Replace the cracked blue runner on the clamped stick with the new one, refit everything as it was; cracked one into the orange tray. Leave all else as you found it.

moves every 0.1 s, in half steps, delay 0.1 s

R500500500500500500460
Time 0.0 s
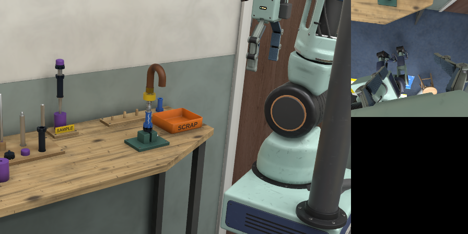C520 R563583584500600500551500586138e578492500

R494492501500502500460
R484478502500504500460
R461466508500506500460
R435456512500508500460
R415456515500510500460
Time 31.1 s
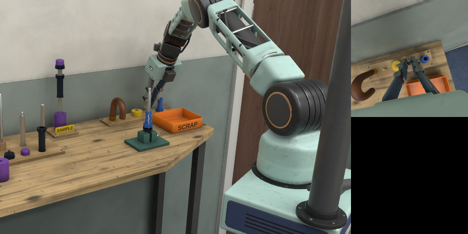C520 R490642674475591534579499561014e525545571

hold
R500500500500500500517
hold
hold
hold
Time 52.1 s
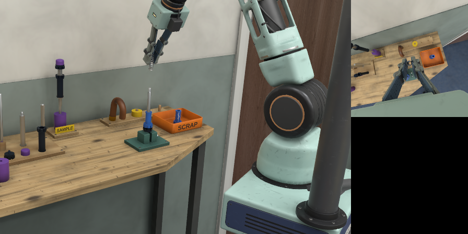C520 R491593633474590535579499561014e532504531

R502502411
R502512433
R502516457
R501516480
R501512492
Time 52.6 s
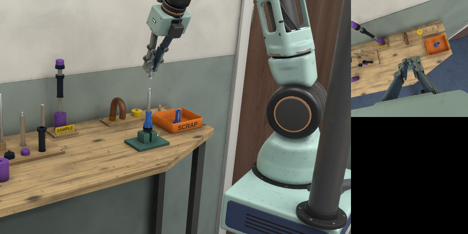C520 R491594615474590535579499561014e541497517

R500508498
hold
hold
hold
R500514500
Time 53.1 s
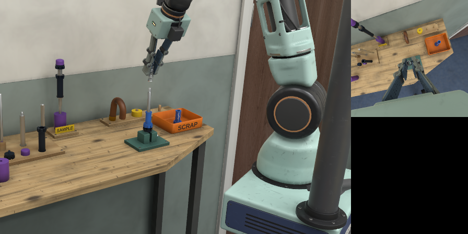C520 R491596614474590534579499561014e541497517

R500528500
R500532500
R500526500
R500522500
R500520500
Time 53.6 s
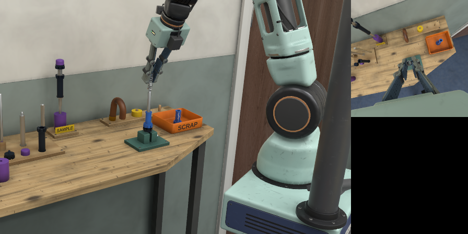C520 R491603614474590534579499561014e539498519

R500516500e488504502
R500510500
hold
hold
hold
R500516500
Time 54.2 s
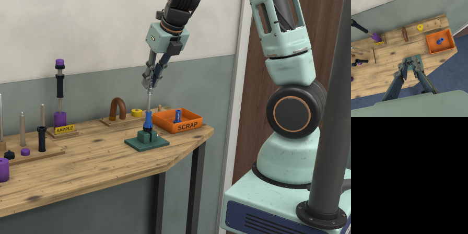C520 R491606614474590534579499561014e537499520

R500532500
R500548500
R500550500
R500542500
R500528498
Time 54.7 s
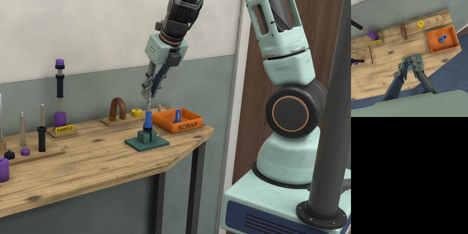C520 R491615614474590534579499561014e534501523

R500516498
R500510500
hold
hold
hold
